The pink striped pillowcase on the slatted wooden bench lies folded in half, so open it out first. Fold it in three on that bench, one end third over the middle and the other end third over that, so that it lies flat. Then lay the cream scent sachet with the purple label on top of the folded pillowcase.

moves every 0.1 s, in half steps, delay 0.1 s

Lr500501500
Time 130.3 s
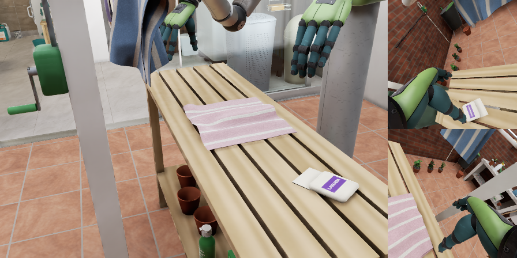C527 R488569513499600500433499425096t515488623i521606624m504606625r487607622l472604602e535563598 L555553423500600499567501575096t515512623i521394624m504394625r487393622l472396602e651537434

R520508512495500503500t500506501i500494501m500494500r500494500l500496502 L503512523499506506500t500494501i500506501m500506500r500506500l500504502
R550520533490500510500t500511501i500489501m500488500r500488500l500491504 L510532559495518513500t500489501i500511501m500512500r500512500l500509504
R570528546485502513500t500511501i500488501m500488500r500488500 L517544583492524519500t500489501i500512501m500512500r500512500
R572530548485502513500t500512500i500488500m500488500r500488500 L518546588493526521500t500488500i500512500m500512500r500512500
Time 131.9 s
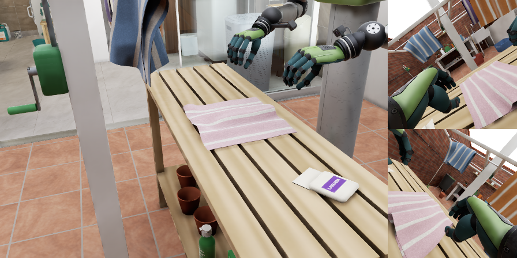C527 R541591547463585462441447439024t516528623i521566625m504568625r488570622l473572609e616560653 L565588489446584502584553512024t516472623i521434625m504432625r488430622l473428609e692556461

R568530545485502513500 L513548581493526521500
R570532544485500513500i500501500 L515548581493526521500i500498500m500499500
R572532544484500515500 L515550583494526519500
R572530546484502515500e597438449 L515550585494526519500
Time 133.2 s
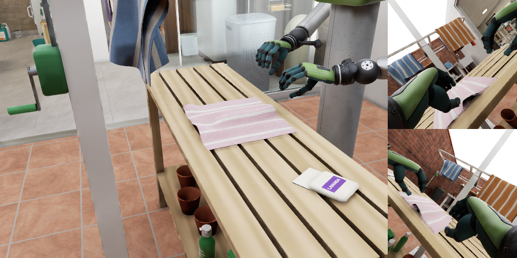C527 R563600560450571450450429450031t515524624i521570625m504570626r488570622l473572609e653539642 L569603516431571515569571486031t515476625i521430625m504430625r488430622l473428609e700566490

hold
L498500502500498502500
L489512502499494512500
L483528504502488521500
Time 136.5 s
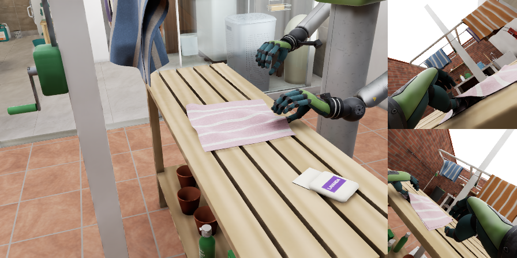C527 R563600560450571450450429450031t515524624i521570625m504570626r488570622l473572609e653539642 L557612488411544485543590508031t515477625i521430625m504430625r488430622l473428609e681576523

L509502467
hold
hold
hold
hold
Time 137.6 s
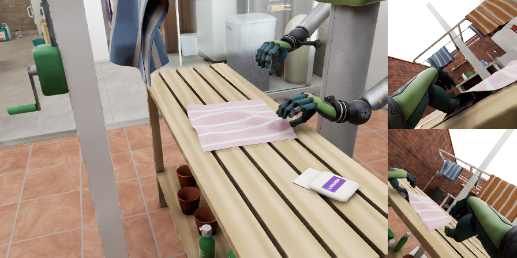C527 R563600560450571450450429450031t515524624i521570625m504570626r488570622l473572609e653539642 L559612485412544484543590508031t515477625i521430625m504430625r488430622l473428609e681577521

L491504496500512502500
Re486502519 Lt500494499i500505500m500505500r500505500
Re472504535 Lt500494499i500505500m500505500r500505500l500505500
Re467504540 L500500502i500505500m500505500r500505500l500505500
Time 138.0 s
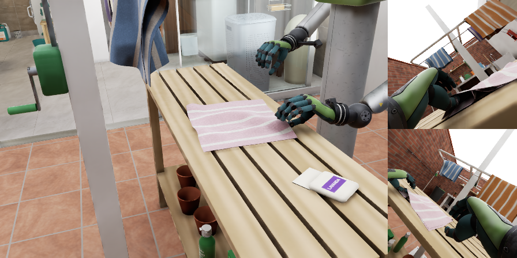C527 R563600560450571450450429450031t515524624i521570625m504570626r488570622l473572609e650540646 L558613484411543488543590506019t515470624i521436625m504436625r488436622l473433609e681577517

Re468504536 Lt500497500i500505500m500505500r500505500l500505500
R502502500e468504534 Lt500497500i500505500m500505500r500505500l500506500
Re466502534 Lt500497500i500505500m500505500r500505500l500506500
Re464504533 Lt500496500i500506500m500505500r500505500l500506500
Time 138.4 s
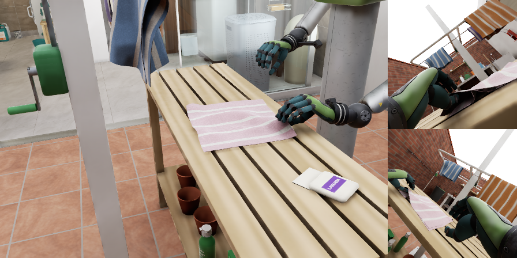C527 R563600560450570450450429450031t515524624i521570625m504570626r488570622l473572609e643540653 L558613484411543488543590506008t515466624i521442626m504442625r488442622l472441610e681577517

Re462504533 Lt500496500i500506500m500505500r500505500l500506500
Re460504532 Lt500496500i500506500m500505500r500505500l500506500
Re456504532 Lt500496500i500506499m500505500r500506500l500506500
Re452504533 Lt500495500i500507498m500505500r500506500l500505500
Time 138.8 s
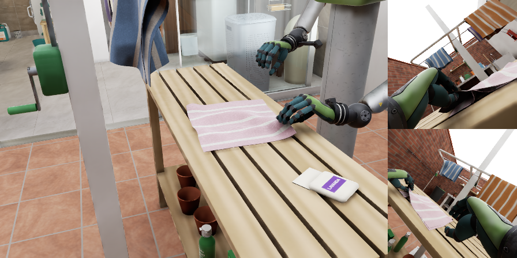C527 R563600560450570450450429450031t515524624i521570625m504570626r488570622l473572609e634541660 L558613484411543488543590506000t515463625i521448626m504448626r487448622l472448610e681577517

R500500500500498500500e446504533 Lm500506499
Re440504532 Lt500493498m500503498
Re432506532 Lt501484495i499509497m500505498
Re424506531 Lt502477491i498513495m501506496
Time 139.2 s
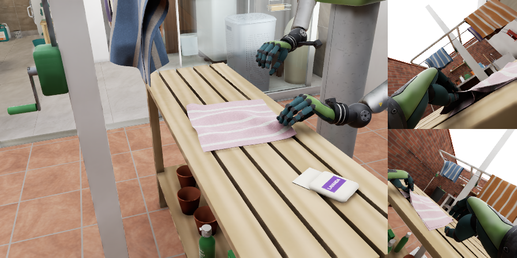C527 R563600560450570449451429450031t515524624i521570625m504570626r488570622l473572609e621542668 L558613484411543488543590506000t515463625i522449626m504450626r487453622l472451610e681577517

Re415508527 Lt502475490i498514494m501507496
Re407508523
Re402508516
Re400508509
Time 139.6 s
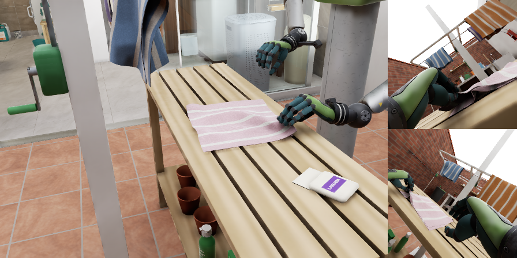C527 R563600560450570449451429450031t515524624i521570625m504570626r488570622l473572609e602544672 L558613484411543488543590506000t513462625i523452625m504450626r487453622l472451610e681577517

R502504480500500502500e437524490 L496502499500504500500
R502508451495498505500e487544466 L493504496500510500500
R504508433492498507500e514556454 L493506494500512500500
R503508429492498509500 L497506497500510498500
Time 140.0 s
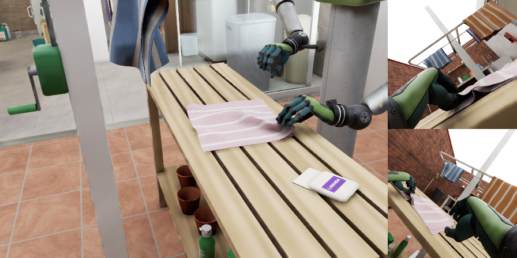C527 R563601551448567447453426452031t515524624i521570625m504570626r488570622l473572609e595552667 L556614484410544493543590503000t513462625i523452625m504450626r487453622l472451610e680578512

R503508429492498509500
R503510429490498508500 L500500500500502500500
R504510431490498508500 L502502500
R503508431490498508500
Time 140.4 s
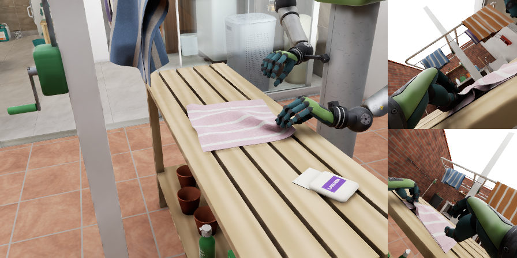C527 R563603536444560442459420457031t515524624i521570625m504570626r488570622l473572609e598563654 L556614484410544496544590502000t513462625i523452625m504450626r487453622l472451610e680578510

R504510431492496507500 L504500501
R504514433492498509500
R507516440492498507500 L498488502501498494500
R507516448492498507500 L491472504501498486500
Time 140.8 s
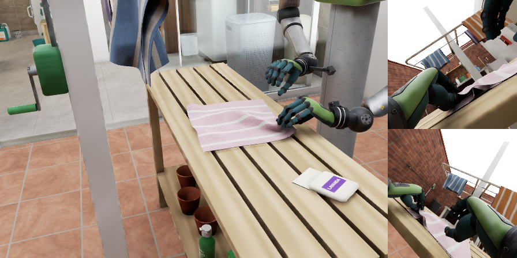C527 R564605521442553438464415461031t515524624i521570625m504570626r488570622l473572609e598572641 L557613484411545495545589503000t513462625i523452625m504450626r487453622l472451610e681577510

R508518455492500507500 L488462508502498480500
R508522455493500505500e489522448 L486458507503496478500
R507524457493500505500 L486458507503496478500
R507524459494500507500 L486458507502496480500
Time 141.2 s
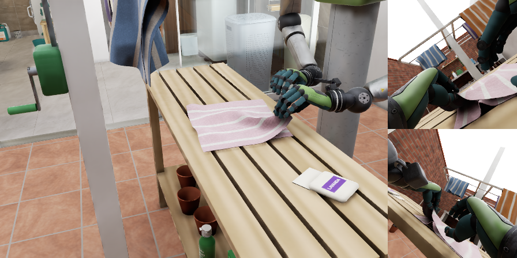C527 R566610511440546435468411466031t515524624i521570625m504570626r488570622l473572609e596577629 L554605486420559494559581505000t513462625i524452625m504450626r487453622l472451610e687575505

R506516471 L492470507501498486500
R503506488 L497488503
hold
R500500500
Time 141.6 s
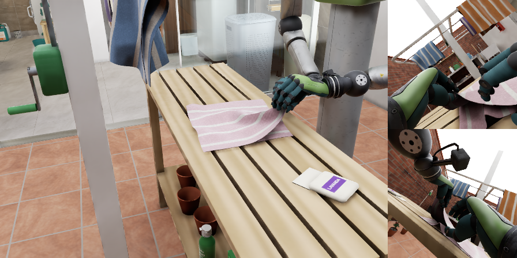C527 R567612508439544434470410467031t515524624i521570625m504570626r488570622l473572609e596578625 L553602486424564493564577506000t513461625i524452625m504450626r487453622l472451610e688574500

hold
R500500500
hold
R502502502
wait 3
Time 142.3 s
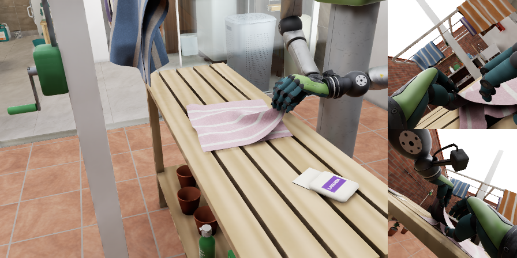C527 R567612508439544434470410467031t515524624i521570625m504570626r488570622l473572609e596578625 L553602486423564493564577506000t513461625i524452625m504450626r487453622l472451610e688574500

R485500484
R469502471
R462504467
R459504473
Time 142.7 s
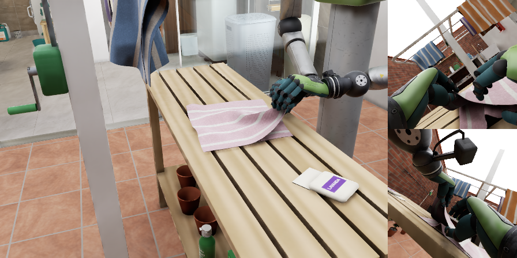C527 R561612503439544434470410467031t515524624i521570625m504570626r488570622l473572609e594579621 L553602486423564493564577506000t513461625i524452625m504450626r487453622l472451610e688574500

R457502481498504500500
R457502489498506500500
R466508497500506500500
R477514503502504500500
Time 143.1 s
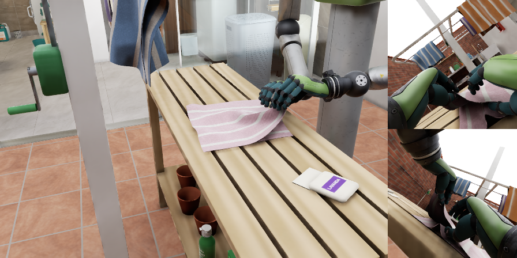C527 R553613500437544436469410469031t515524624i521570625m504570626r488570622l473572609e591580617 L553602486423564493564577506000t513461625i524452625m504450626r487453622l472451610e688574500

R488514518500506500500 L499500504501500496500
R493510531500508500500 L498502508501498494500
R496500540500512500500e509496524 L497506512499500494500
R495488542500514500500 L499510516499500494500
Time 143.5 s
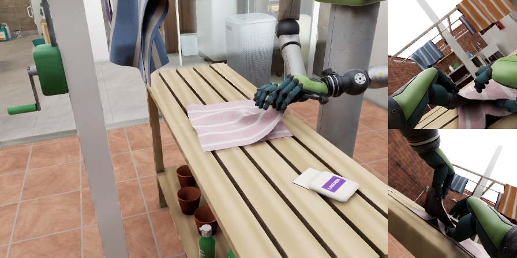C527 R551615506433544440467410471030t515525624i521570625m504570626r488570622l473572609e592580619 L553602488426567493566575506000t513461625i524452625m504449626r487453622l472451610e688574500

R497480542500514500500 L499514514501500496500
R496480546500516500500 L501516515
R496486548500514500500 L503516507
R495496550500512500500 L502514502
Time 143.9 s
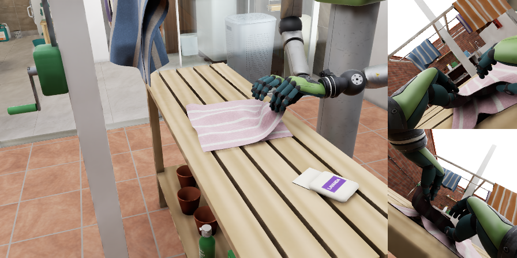C527 R550611517427544447464410474031t515524624i521570625m504570626r488570622l473572609e597578626 L553606490427568493568573506000t513461625i524452625m504449626r487453622l472451610e688575502

R495500552500512502500 L502514500
R495500552500510502500 L502514500
R495502552500510500500 L504514501
R495502552500510500500 L504514501
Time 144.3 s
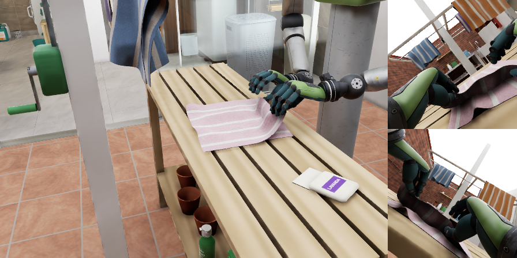C527 R548611528423544453462410477031t515524624i521570625m504570626r488570622l473572609e600575633 L554609491427568493568574506000t513461625i524452625m504449626r487453622l472451610e687575504

R495504550 L504516501
R497506544500504500500e491488531 L502516500
R497504526e492492519 L500510500
R498500508 L500504500
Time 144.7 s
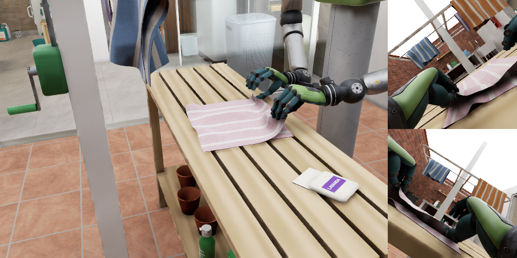C527 R548612537422544456462410479031t515524624i521570625m504570626r488570622l473572609e599573638 L554612491427568493568573506000t513461625i524452625m504449626r487453622l472451610e687575505

R500500500
hold
hold
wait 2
R498504502506496489500
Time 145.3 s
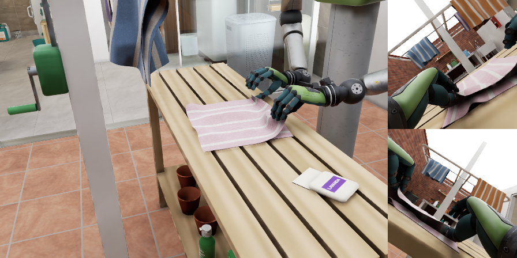C527 R548612537422544456462410479031t515524624i521570625m504570626r488570622l473572609e599573638 L554612491427568493568573506000t513461625i524452625m504449626r487453622l472451610e687575506

R496508501512492480500
R495510503515490477500
R496508501513490478500
R500504502507494485500
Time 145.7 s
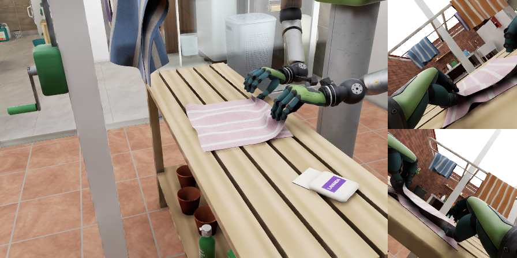C527 R547615538433560456450420467031t515524624i521570625m504570626r488570622l473572609e600570644 L554612491427568493568573506000t513461625i524452625m504449626r487453622l472451610e687575505

hold
R500500500
hold
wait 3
R498502498508500490500t500503500i500497500m500496500r500496500l500497500
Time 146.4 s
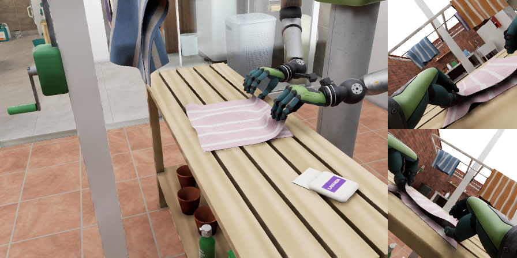C527 R547615538434562456448421466031t515524624i521570625m504570626r488570622l473572609e600570644 L554612491427568493568573506000t513461625i524452625m504449626r487453622l472451610e687575505

R495504497517498479500t500505500i500495500m500494500r500495500l500496500
R494504499518498473500m500494500r500495500l500495500
R494504499516498475500t500504500i500495500m500494499r500495500l500495500
R498502500509498486500t500504500i500495500m500494499r500495500l500495500
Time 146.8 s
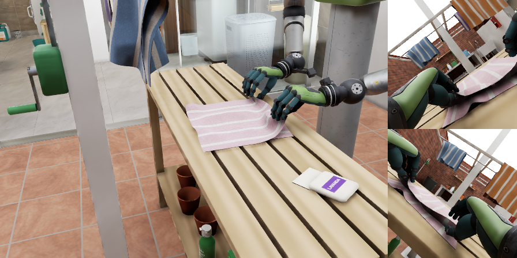C527 R546617538446576464437435458021t515529624i521565625m504564626r488565622l473568610e607568644 L554612491427568493568573506000t513461625i524452625m504449626r487453622l472451610e687575505

R502502502i500495500m500494500r500495500l500494500 L500500500500500498500
R503504503t500504500i500495500r500494500l500494500 L496506499501500496500
R503504503500500500500t500504500i500495500m500495500r500494500l500494500 L491512496501500496500
Rt500504500i500495500m500495500r500494500l500494500 L489514496499500494500
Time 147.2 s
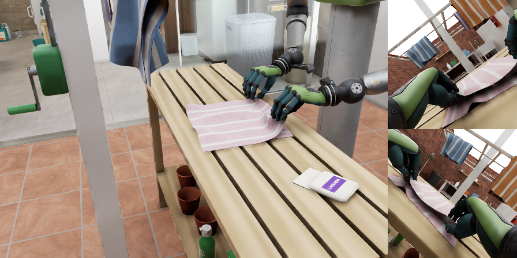C527 R547617538449579465435438456011t515533624i521559625m504558626r488559622l472561610e608568644 L554613490428569494569572507000t513461625i524452625m504449626r487453622l472451610e686576504

R503502503t500504500i500495500m500495500r500494500l500494500 L490514498499500494500
R503502503t500504500i500495500m500495500r500494500l500494500 L494518499501500496500
R502504502t499505500i500494500m500495500r500494500l500494500 L496520499
R499508504497496505500t499505500i500494499m500494500r500495500l500495500 L498520500500500498500
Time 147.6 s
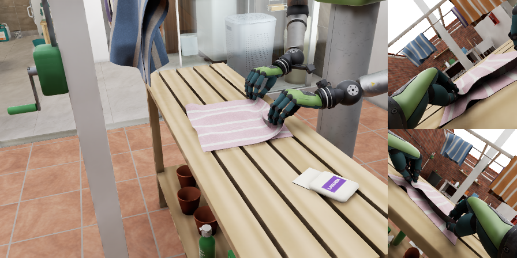C527 R547618539449579465435438456001t516537625i521554626m504551626r487551622l472553610e608568645 L552615490430571494571570506000t513460624i524451625m504448626r487453622l472451610e684576503

R495510505492494510500t500506499i500493498 L500522500
R494510507491496512500t499508499 L502520500
R494510509494498509500t500508497m500496497
R493508513497498503500t500515495i498489496m501493496
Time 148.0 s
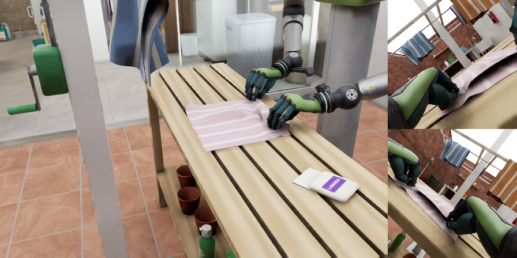C527 R547618539445573460441431457000t517539625i522553626m504551628r487547622l472549610e603568647 L552619490431572494571570506000t513459624i524451625m504447627r487453622l472451610e683577504

R493506513t500521491i498485494m501491495
R496506509t500522491i498484494
Rt500521491
Rm501492496
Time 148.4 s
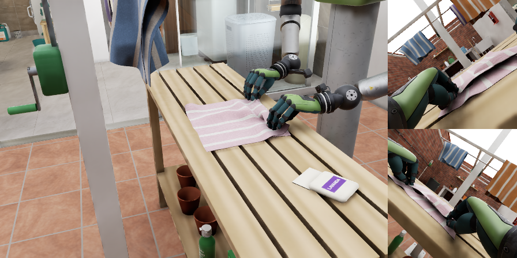C527 R546619541444572458442431457000t517542624i523554627m503549626r487547622l472549610e601567648 L552619490431572494571570506000t513458624i524451625m504448627r487453622l472451610e683577504

hold
R500502502
L500502500
R505504503 L508504502
R515504507 L520508504
R527504510 L531506509
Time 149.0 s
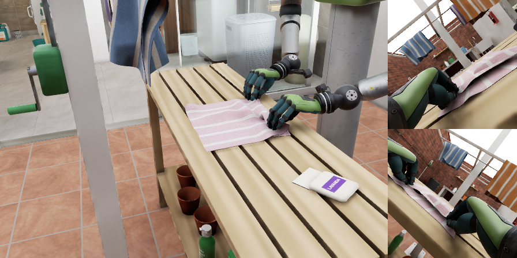C527 R546619541444572458442430457000t517542624i523554627m503549626r487547622l472549610e602567649 L553619490431572494571570507000t513458624i524451625m504448627r487453622l472451610e684576505

R534504511 L541504511
R540504513 L547504512
R543504511e510492510 L548504512
R543504511 L548504514
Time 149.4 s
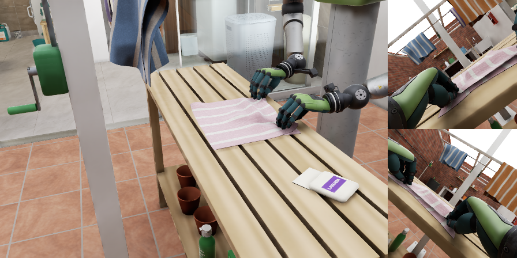C527 R554619544444572459442430457000t517543624i523554627m503549626r487547622l472549610e604565651 L562619493431572494571570507000t513457623i524451625m504448627r487453622l472451610e692573509

R538504512 L546502514
R534496511 L542496513
R525488507500500500500 L534486511
R504468501i497484494 L515464505
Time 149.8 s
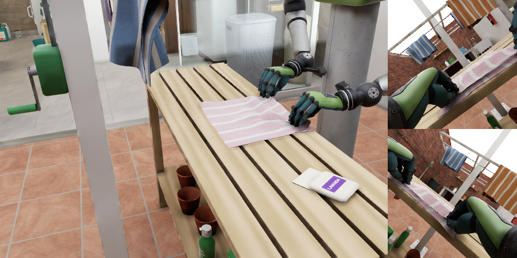C527 R561619546444572459442431457000t517543624i522554627m503547626r487547622l472549610e607563653 L571619495431572494572569507000t513457624i524451625m504448627r487453622l472451610e699569512

R487450495500500502500 L500446500500500502500
R479442493 L492438498
R478444495498500502500 L492442498500500502500
R486464497498500502500 L496464499
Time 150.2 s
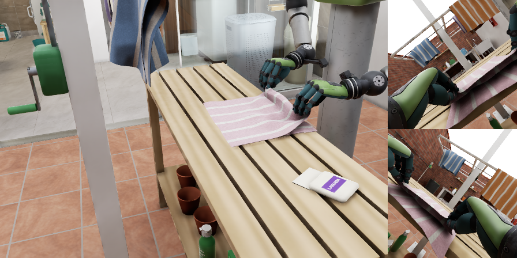C527 R559608545444571458443430457000t516543624i520553626m503546625r487547622l472549610e609560655 L571607495430571493571570507000t513457624i524451625m504448626r487453622l472451610e703567508

hold
hold
hold
hold
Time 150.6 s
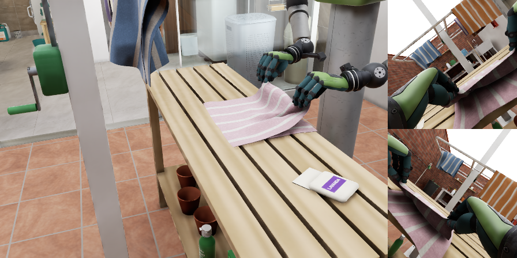C527 R557605545443571458443429458000t516543624i520553626m503546625r487547622l472549610e609560655 L571605495430571493571570507000t513458624i524451625m504448626r487453622l472451610e703567507

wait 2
R469468491e492504498 L467468491
R438436483e489508496 L436436482
R425424478 L425422480
R427424478 L428424481e438516409
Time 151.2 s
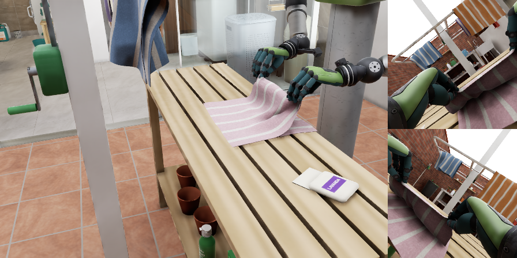C527 R549597542443571458443430458000t516543624i520553626m503546625r487547622l472549610e608562654 L562596493430571493571570507000t513458624i524451625m504448626r487453622l472451610e696570496

R423424477 L425426480e426512408
R419430477 L419432477e416510415
R415442478 L413442475
R407456474502500498500 L407454474500500498500
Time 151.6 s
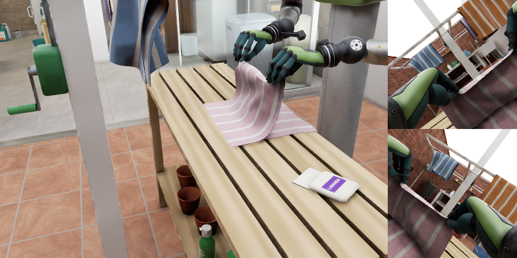C527 R532581538443571458443430458000t516543624i520553626m503546625r487547622l472549610e595567649 L545581488430571493571570506000t513458624i524451625m504448626r487453622l472451610e678572477

R402472473503500497500 L403470473503500495500
R400484472503500495500 L400484470501500494500
R400496472503500495500e401500466 L400494470501500494500
R398504472505500495500e410496462 L398502472501500494500
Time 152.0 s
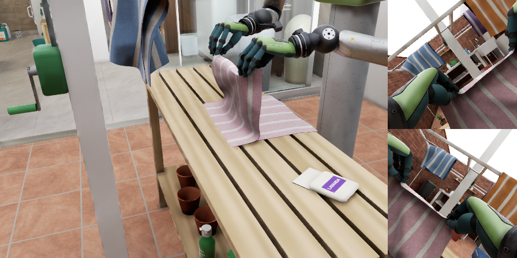C527 R511576532445573460441432456000t516543624i520553626m503546625r487547622l472549610e571569643 L524575482433574494573567507000t513457624i524451625m504448626r487453622l472451610e654571468

R400512472506500493500e416492464 L400510472501500494500
R402516473504500493500e422488463 L402518471502500492500
R405524474504500493500e433488461 L406526472502500492500
R411532475506500493500e441488461 L411532475500500492500
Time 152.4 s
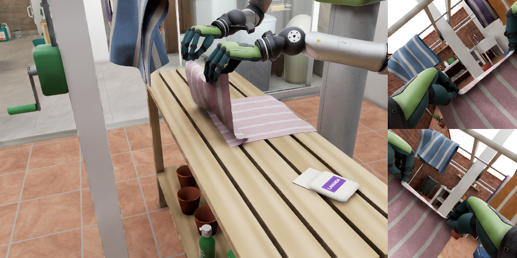C527 R489579526449577462438437454000t516543624i520554627m503546625r487547622l472549610e554567635 L502578476437578494577563507000t513457624i524451625m504448626r487453622l472451610e633566464

R415540476506500493500e446488458 L415538476500500490500
R417546476506500493500e441480461 L417544476502500490500
R427552476506500491500e429464470 L427552480502500490500
R436558482508500491500e421450475 L436560484502500490500
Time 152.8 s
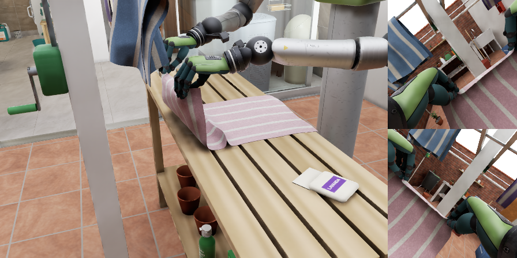C527 R470588520454582466434442452000t516543624i520554627m503547625r487547622l472549610e540562627 L484587471443582495582557507000t513457623i524451625m504448626r487453622l472451610e614558465

R450562487508500491500e434454476 L448564487500500490500
R457564491506500491500e449464471 L457566489500498490500
R465564490506500491500e460472467 L465566492502498490500
R469560491506500491500e467476464 L470564496502500490500
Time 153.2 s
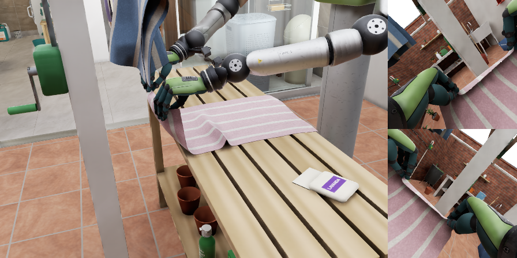C527 R460601518459586470431449449000t516543624i520554627m503547625r487547622l472549610e528554620 L473601469450586495586550508000t513457623i524451625m504448626r487453622l472451610e599550472

R481538494e479486475 L481538494
R494512499502500498500e493494492
hold
L502502498
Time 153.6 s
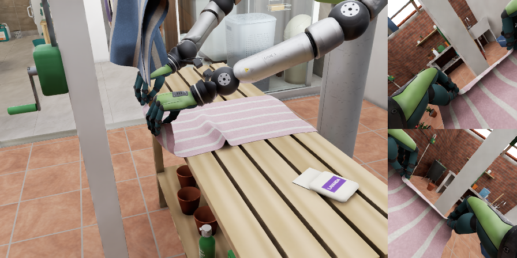C527 R456608517462588472429453448000t516543624i520554627m503547625r487547622l472549610e526552617 L470607468453588496588548508000t513457623i524451625m504448627r487453622l472451610e592545475

hold
hold
hold
L502502498
hold
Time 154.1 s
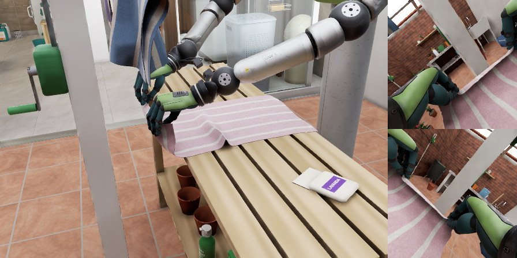C527 R456608517462588472429453448000t516543624i520554627m503547625r487547622l472549610e526552617 L470607468453588496588547508000t513457623i524451625m504448627r487453622l472451610e593545475

hold
hold
hold
R517474506497500503500 L515474505499500504500
R533448509494500509500 L531448509498500510500
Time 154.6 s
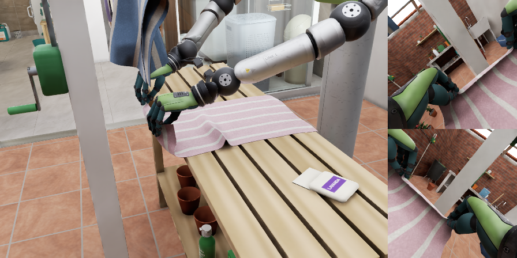C527 R458606517461588471430452448000t516543624i520554627m503547625r487547622l472549610e526552619 L471606469452588496587548508000t513457623i524451625m504448627r487453622l472451610e596548473

R546438514492500510500 L546436506497500514500
R552442515492500510500 L553440511499500514500
R561454519491500512500 L564452516499500514500
R573468522491500512500 L576468518499500516500
